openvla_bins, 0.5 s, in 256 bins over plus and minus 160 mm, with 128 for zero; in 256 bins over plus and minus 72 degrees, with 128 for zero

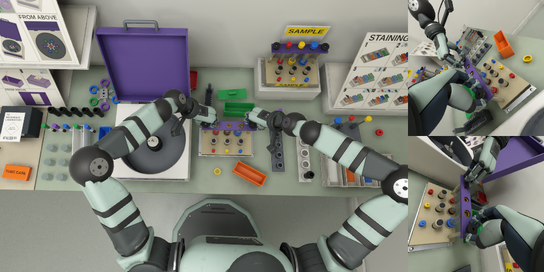R 174 -39 933, -1 26 97, -76 -63 16, 20, tips 13 23 104, 21 55 106, 5 55 105, -9 34 49. L 7 -43 933, -2 25 97, -100 -1 -2, 20, tips 11 -21 105, 20 -54 105, 5 -54 105, -8 -34 50. Base. Camera 1036, 0 -25 -97

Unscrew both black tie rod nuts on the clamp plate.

128 128 129 129 102 25 16 128 129 128 128 128 128 128 128 128 128 129 127 128 128 129 129 101 25 16 128 127 127 128 129 127 128 128 127 128 128 127 128 128 128
